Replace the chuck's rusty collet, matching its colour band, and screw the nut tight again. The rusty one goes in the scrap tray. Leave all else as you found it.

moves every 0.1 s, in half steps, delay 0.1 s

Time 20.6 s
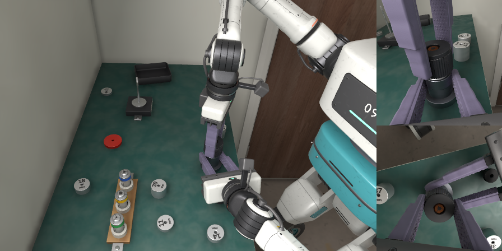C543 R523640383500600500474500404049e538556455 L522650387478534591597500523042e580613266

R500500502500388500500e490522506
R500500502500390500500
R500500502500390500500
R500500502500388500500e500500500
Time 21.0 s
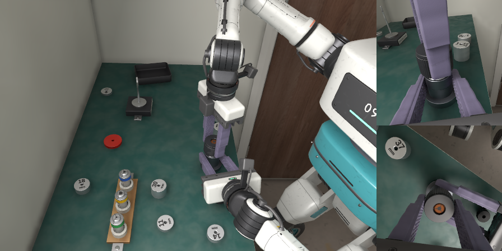C543 R523640383500600500554500416049e536560457 L522650387478534591597500523042e580613266

R500500502500388500500
R500500502500388502500
R500500502500390502500e502498500
R500500502500390502500
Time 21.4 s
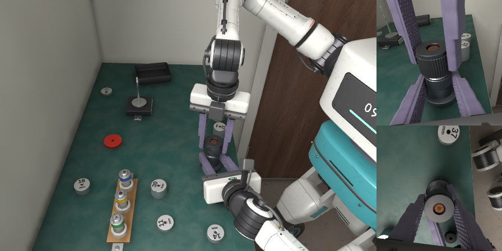C543 R523640383500600500599500484049e535561457 L522650387478534591597500523042e580613266

R500500502500388502500e504494498
R500500502500388502500
R500500502500388502500
R498500502500388502500e502496500
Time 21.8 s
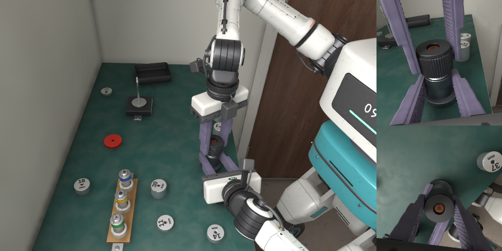C543 R523640383500600500579500562049e536561457 L522650387478534591597500523042e580613266

R498500502500390502500
R498500502500390502500
R498500502500388502500e502498502
R498500502500388502500
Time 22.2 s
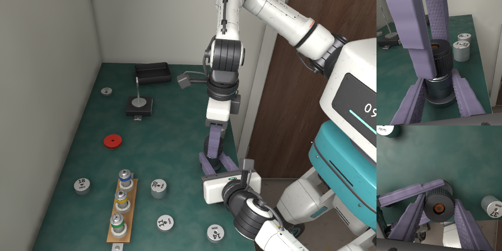C543 R523640383501600500507500600049e535561457 L522650387478534591597500523042e580613266

R498500502500390500500e502496502
R498500502500390500500
R500500502500396500510
R500502502500434500500
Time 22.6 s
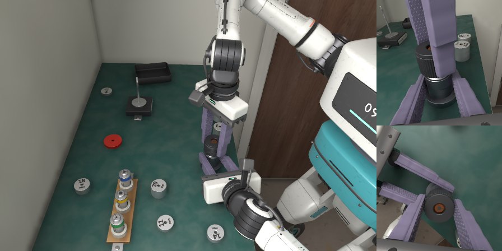C543 R523640383500600500431500573049e535561457 L522650387478534591597500523042e580614266

R500502500500476500500
hold
R500500500
hold
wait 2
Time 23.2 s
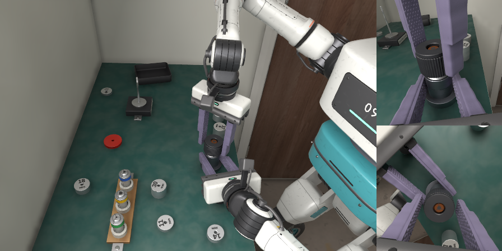C543 R523640384500600500419500558059e535562457 L522650387478534591597500523042e580614266

hold
R498500500500546500500
R498500500500592500500
R500500498500610500500
R500500498500610500500
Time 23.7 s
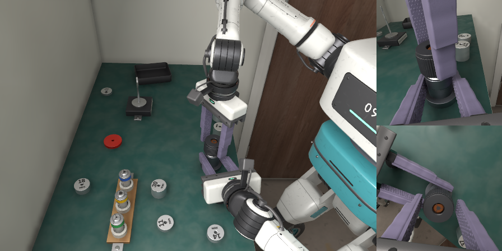C543 R523640384500600500451500587059e536560456 L522650387478534591597500523042e580614266

R500500500500610500500
R500500500500612500500
R500500500500612500500
R500500500500610500500e510480494
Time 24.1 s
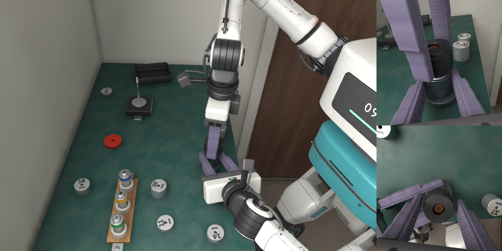C543 R523640384500600500532500595059e538554455 L522650387478534591597500523042e580614266

R500500500500610500500
R500500500500612500500e504494498
R500500500500612500500e502498498
R500500500500610500500e498504502
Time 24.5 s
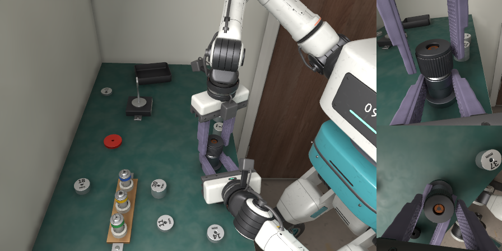C543 R523640384500600500592500540059e540551454 L522650387478534591597500523042e580613266

R500500498500610500500e500498498
R500502500500612500500e498504500
R500500500500612500500
R500500500500610498500e498504502
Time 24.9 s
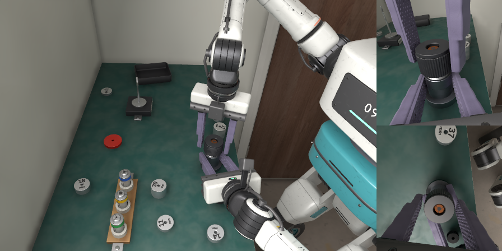C543 R523640383500600500591500459059e540551454 L522650387478534591597500523042e580614266

R500498500500610500500e498502502
R500502502500612500500e498506504
R500500500500612500500e502498500
R500500500500612500500e498504502
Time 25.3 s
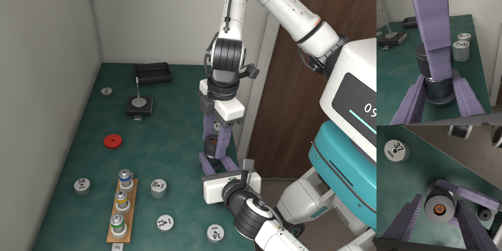C543 R523640384500600500531500405059e540551454 L522650387478534591597500523042e580613266

R500498498500610500500
R500500500498610500500e498504502
R498500498498612500500
R500502500500612498500e500502500
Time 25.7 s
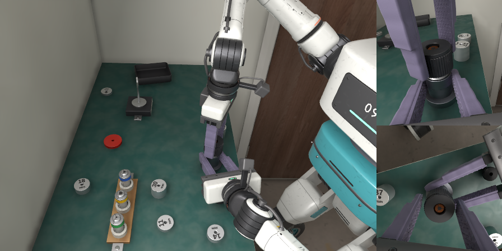C543 R523640384500600500451500413059e540551454 L522650387478534591597500523042e580613266

R500500500500610500500e500502500
R500502500500604500460
R500500500500566500460
R500500500500522500460
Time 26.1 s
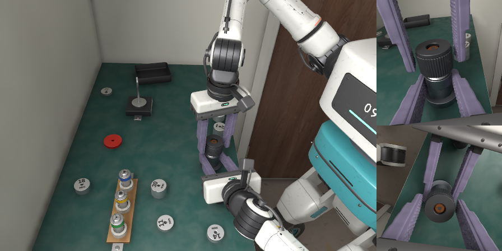C543 R523640384500600500404500472059e541550453 L522650387478534591597500523042e580613266

hold
R500500500500492500500
R500500500500454500500
R498500500500412500500e488524514
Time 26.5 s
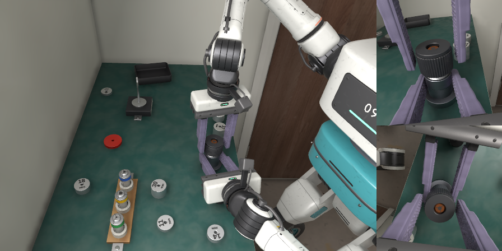C543 R523640384500600500405500469059e541549453 L522650387478534591597500523042e580613266

R498500500500394500500
R500500500500390500460
R502500500500388500490e488526508
R502500500500388500490
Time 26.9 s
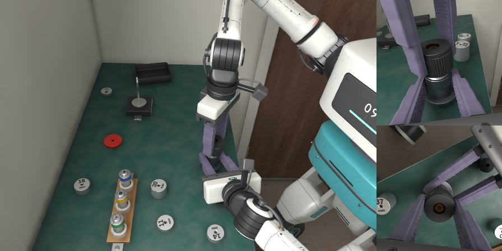C543 R522640383500600500455500411048e539554455 L522650387478534591597500523042e580613266

R502500500500390500490
R502500502500390500500e490522506
R502500502500388500500
R502500502500388500500
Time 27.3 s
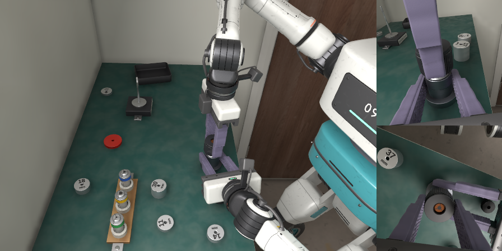C543 R522640383500600500535500406048e536559456 L522650387478534591597500523042e580613266

R502500502502388500500e500502500
R500500502500388500500
R500500502500390502500e502500502
R500500504500390502500
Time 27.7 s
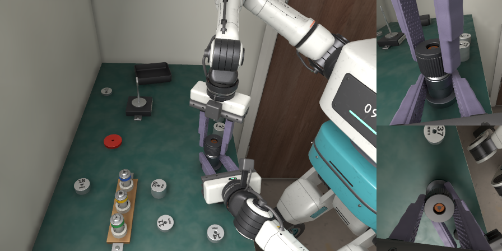C543 R523640383501600500593499464048e536561457 L522650387478534591597500523042e580613266

R500500504500388502500
R500500504500388502500e504492500
R500500502500388502500
R498500502500390502500
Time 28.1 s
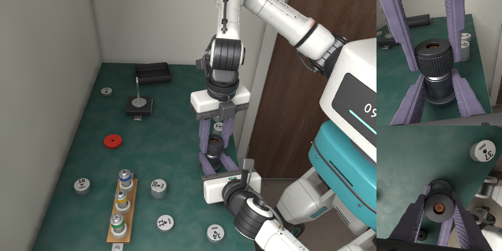C543 R523640383500600500589500545048e536561457 L522650387478535591597500523042e580613266

R498500502500390500500e502498500
R498500502500388502500
R498500502500388502500
R498500502500390500500e502496502
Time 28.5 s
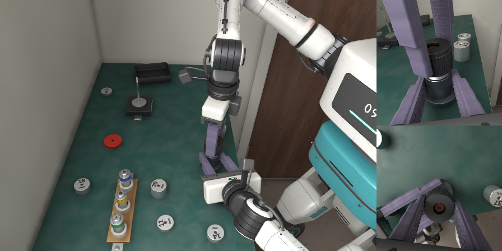C543 R523640383500600500527500596048e536561456 L522650387478534591597500523042e580614266

R498500502500390502500
R498500502500388500500e502498502
R498500502500388500500e502498502
R498500500500396500511
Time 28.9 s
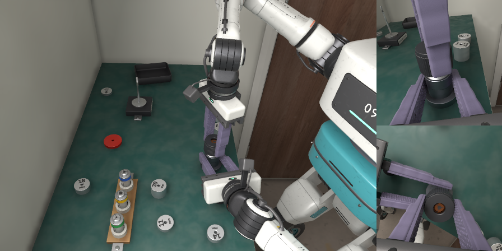C543 R523640383500600500447500585048e536561456 L522650387478534591597500523042e580614266

R498500500500434500500
hold
hold
hold
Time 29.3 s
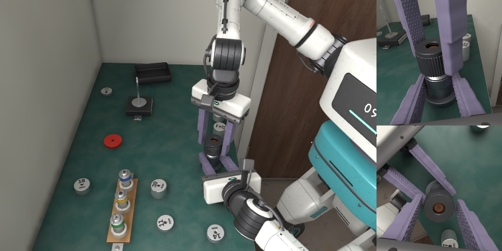C543 R523640383500600500418500558059e535561457 L522650387478534591597500523042e580614266

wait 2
R500502500500542500500
R500502500500584500500
R500500500498600500500
R500498500498600500500
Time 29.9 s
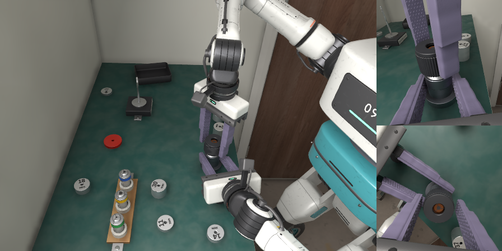C543 R523640384500600500440500580059e536559456 L522650387478534591597500523042e580614266

R500500500500600500500e506484494
R500500500502600500500
R500500498500602500500
R500500498500602500500
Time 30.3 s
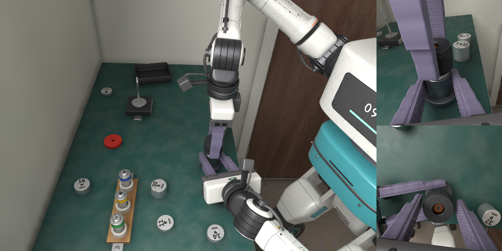C543 R523640384500600500511500599059e538555455 L522650387478534591597500523042e580614266

R500500500500600500500
R500500500500600500500e508488496
R500500500500600500500e500502502
R500500500500602500500
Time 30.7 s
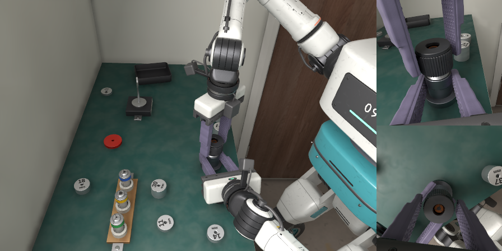C543 R523640383500600500576500565059e540551454 L522650387478534591597500523042e580614266

R500500500500602500500e498502502
R500500500500600500500
R500502500500600500500e500500502
R500500498500600500500e500502502
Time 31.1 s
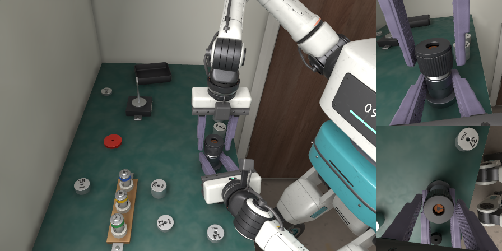C543 R523640384500600500600500495059e540551453 L522650387478534591597500523042e580614266

R500500500500602498500e498506504
R498500500500602500500e498502502
R500500500500602500500e502496500
R500500500498600500500e500500502
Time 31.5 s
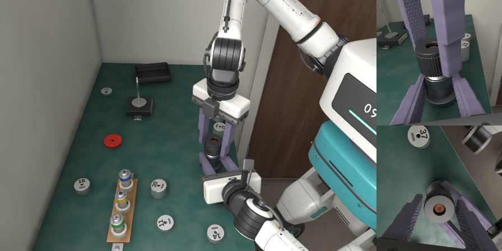C543 R523640384500600500569500427059e540551454 L522650387478534591597500523042e580614266

R500500500500600500500
R500500500500594500460e498504502
R500500500500560500460
R500502502500522498460
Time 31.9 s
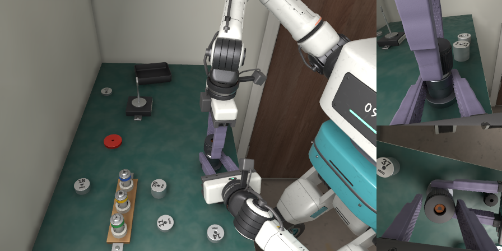C543 R523640383500600500502500400059e540551453 L522650387478534591597500523042e580613266

R500500498500502500500
R500500500500492500460
R500500502500458500490e494514508
R500500502500420500490
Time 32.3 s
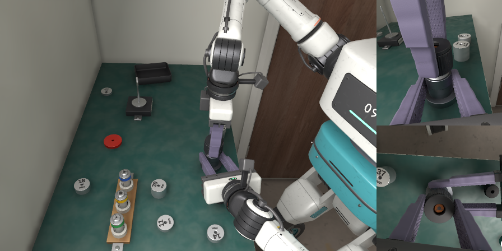C543 R523640383500600500494500400048e540552454 L522650387478534591597500523042e580614266

R500500502500400500490
R500500502500398500500
R500500502500398500500e490524510
R500500502500398500500
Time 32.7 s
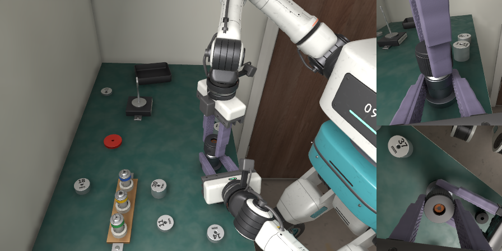C543 R523640383500600500557500418048e538555455 L522650387478534591597500523042e580614266

R500500502500398500500
R500500502500398500500e492522508
R500500502500396500500
R500500502500396500500e502498504
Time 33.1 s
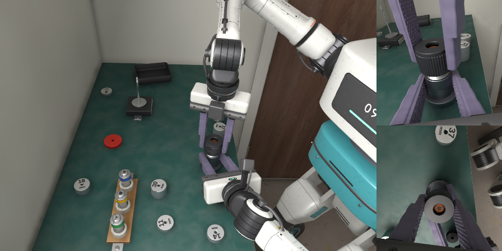C543 R523640383500600500598500479048e536560456 L522650387478534591597500523042e580614266

R500500502500398500500
R500500502500398500500
R500500502500398500500e502498502
R500500502500398500500
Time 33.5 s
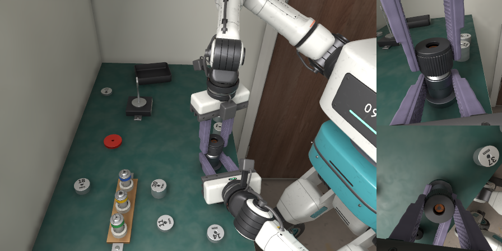C543 R523640383500600500585500552048e535561457 L522650387478534591597500523042e580614266

R500500502500398500500
R500500502500398500500e502496502
R500500502500398500500
R500500502500396500500
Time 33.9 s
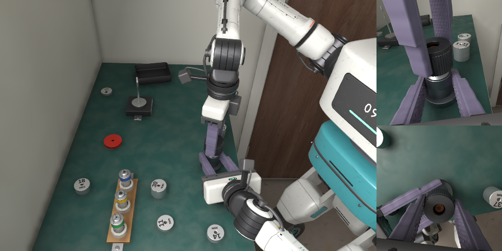C543 R523640383500600500526500597048e536560457 L522650387478534591597500523042e580614266

R500500502500396500500e502498502
R500500502500398500500
R500500502500398500500
R500498502500406500500
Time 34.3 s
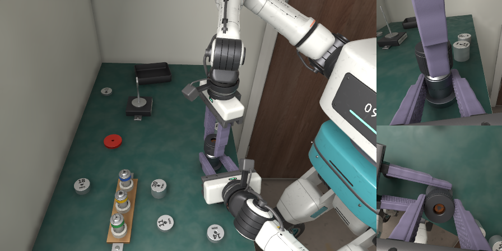C543 R523640383500600500452500588048e536560457 L522650387478534591597500523042e580614266

R500492502500442500500
R500486502500478500500
R500488502
hold
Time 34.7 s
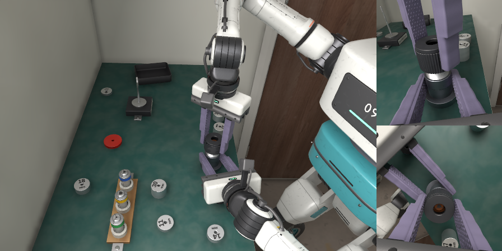C543 R523638384500600500418500557048e535562457 L522650387478534591597500523042e580614266

hold
hold
R498482498
R498464500
R500450502500502500500
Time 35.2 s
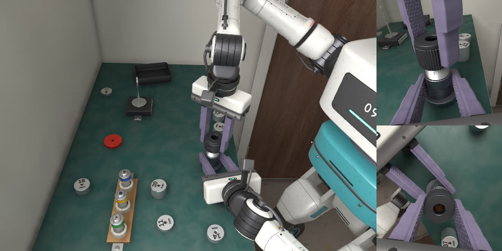C543 R523637384500600500418500557048e536561457 L522650387478534591597500523042e580614266

R496448508500506500500
R488460522500514500500
R480478540500524500500
R470498560500534500500e516520544
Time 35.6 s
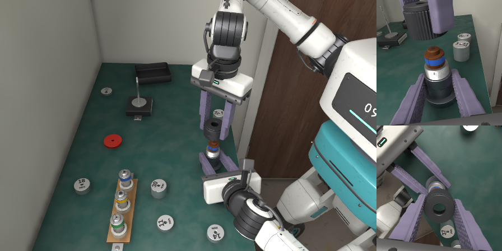C543 R521627386500600500421500562048e539558460 L522650387478534591597500523042e580613266

R462516570502542500500
R466540562502538500500
R476556546500528500500
R486570528500516500500e506514518
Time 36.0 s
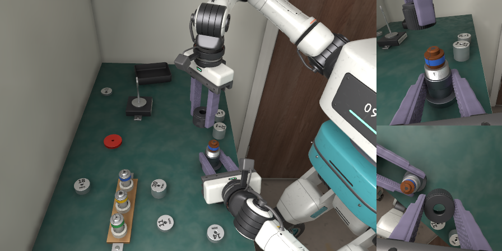C543 R514630399500600500441500581048e542563469 L522650387478534591597500523042e580613266

R494574512e502500502
R498568502e496496492
R498558500e492502490
R500546500e494500492
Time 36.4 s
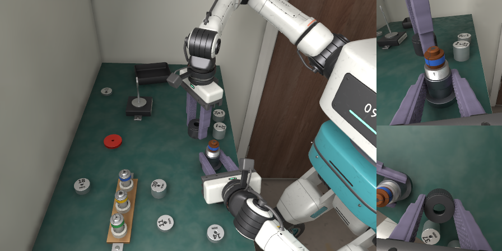C543 R512646403500600500447500585048e542565471 L522650387478534591597500523042e580613266

R502534500500502500500e496494490
R500524500e498494492
R498518500500500500520
R500510500
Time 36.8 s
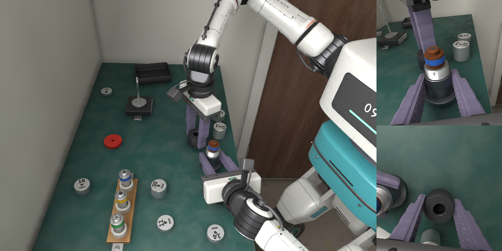C543 R512654403500600500448500585048e541564469 L522650387478534591597500523042e580613266

R500504500
hold
hold
hold
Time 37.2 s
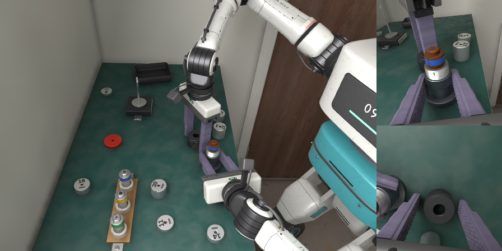C543 R512656403500600500447500585068e541564468 L522650387478534591597500523042e580613266

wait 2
R500482500
R500460500500500500478
R500434500
R500418498500498500500
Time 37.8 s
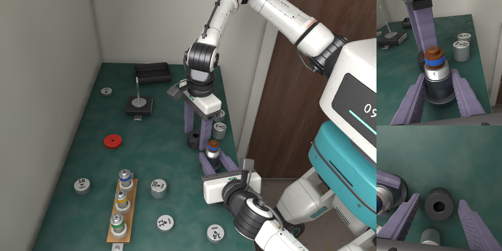C543 R512651403500600500447500585068e542563469 L522650387478534591597500523042e580613266

R502414494498496502500
R508424488498492504500
R522442470492480512500
R536462450484468520500
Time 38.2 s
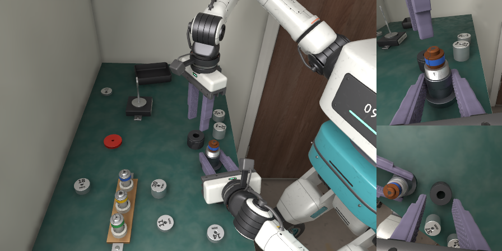C543 R513634402498600499445500583046e546558470 L522650387478534591597500523042e580614266

R542478438480462524500
R540490436480462522500
R528510448482470514500
R514530462488480508500
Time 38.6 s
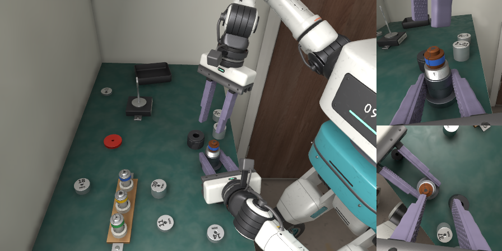C543 R521628390484597483425499566046e550557474 L522650387478534591597500523042e580614266

R502542474
R494544484498498500500e480514490 L500504500
R494536492
R494524494498500500460 L500506500
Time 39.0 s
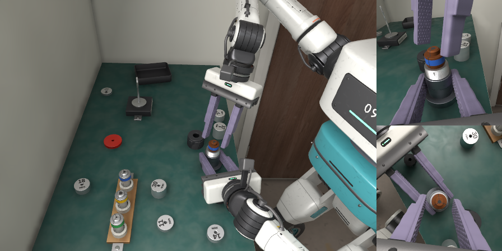C543 R523636383482596477419500559046e547559473 L522650387478534591597500523042e580613266

R496514498500500500460
R498504500500500500460
R500500500
R500500500500500500473
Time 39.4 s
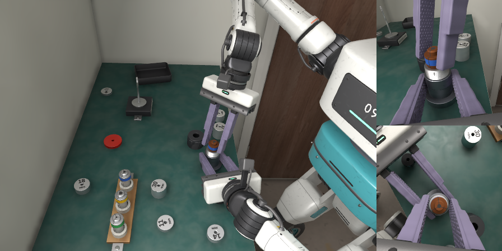C543 R522639383483596476419500559027e546560472 L522650387478534591597500523042e580613266

hold
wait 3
R500484500
R500470500
R500454500
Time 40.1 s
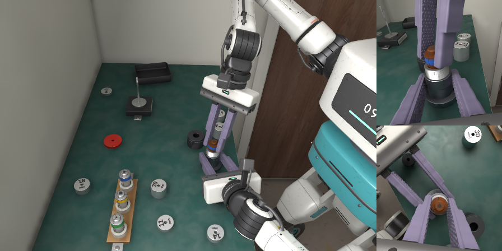C543 R522639383483596476419500559027e546560472 L522650387478534591597500523042e580614266

R500446500
R500434500
R500436500
R502454502
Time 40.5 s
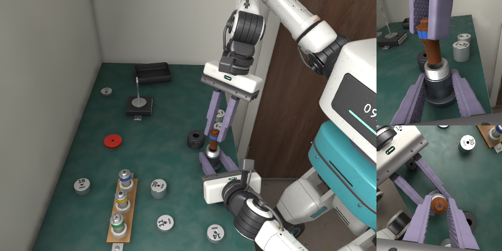C543 R522627383482595476419500559027e548557472 L522650387478534591597500523042e580614266

R500478500 L500506498
R498490500
hold
hold
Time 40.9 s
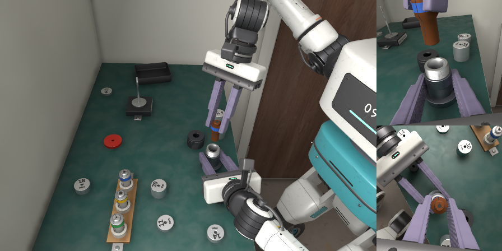C543 R522622383483596476419500559027e550555473 L522650387478534591597500523042e580614266

L500500500500500500500
hold
hold
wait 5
R500500504500502500500 L500500500500500500520
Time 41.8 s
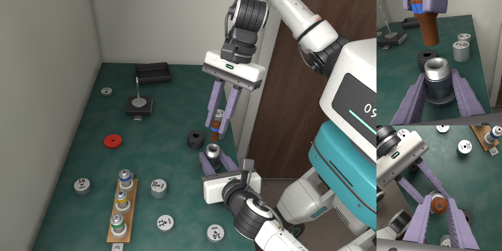C543 R522622383483596476419500559027e550555472 L522650387478534591597500523042e580614266

R492498518500512500500 L500502500
R482496536500526500500 L500506498
R470506560500544500500
R460506582500558500500 L500498498
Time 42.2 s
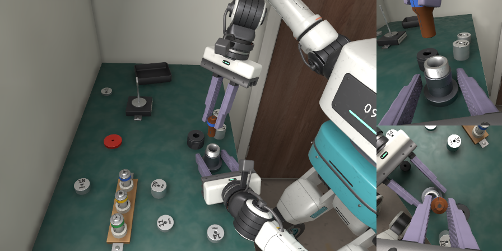C543 R519622388480596479428500570027e551556475 L522651387478534591597500523062e580614266

R454498598500566500500 L502484490
R451494604500572500500 L506468480
R451496606502574500500e520528530 L508446464
R453498606502574500500e514528524 L504426452498498500500
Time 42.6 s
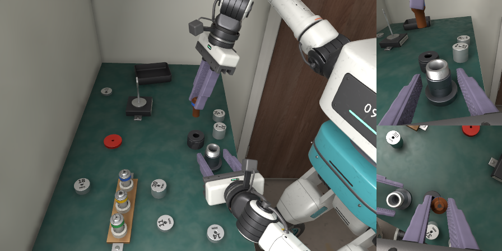C543 R509622409472596490471501596027e558562484 L523647384478534591597500523062e582612263

R453500608502574500500 L490414448494494498500
R453502608502574500500 L476412452490490496482
R455506608502574500500 L454418454484484494500
R455508606502576502500 L436428452480480494500
